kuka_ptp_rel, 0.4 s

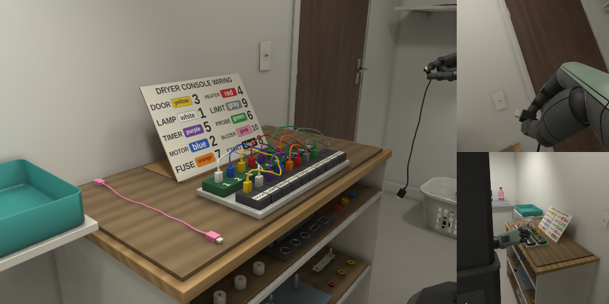R joints 117 -48 144 87 -23 -31, 73 -320 1126, 41 -86 -29, -68 -51 54, 2, tips 20 42 148, 21 72 149, 9 54 76, -13 52 68. Torso joints 697. Base. Camera 1408 -30 1267, -72 -62 -32, -65 76 0

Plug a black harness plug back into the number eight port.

PTP_REL {A1 -0.37, A2 0.14, A3 0.01, A4 -0.26, A5 -0.36, A6 0.68}
GRIP(0.0)
